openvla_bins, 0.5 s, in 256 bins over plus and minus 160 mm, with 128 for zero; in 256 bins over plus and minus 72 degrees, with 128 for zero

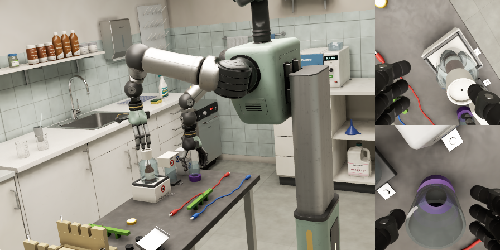R 32 192 2196, 12 96 24, 86 -22 47, 72, tips 0 -46 145, 23 44 146, 0 44 147, -23 44 146. L -199 77 1958, 11 97 22, -32 -18 93, 66, tips 0 44 145, 23 -38 147, 0 -41 147, -23 -39 147. Base. Camera 792, -11 -96 -24

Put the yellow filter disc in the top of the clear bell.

127 128 127 128 128 128 146 128 128 128 128 128 128 128 128 128 128 128 128 116 173 77 125 93 119 126 128 127 128 128 128 128 128 128 128 128 128 128 128 128 128
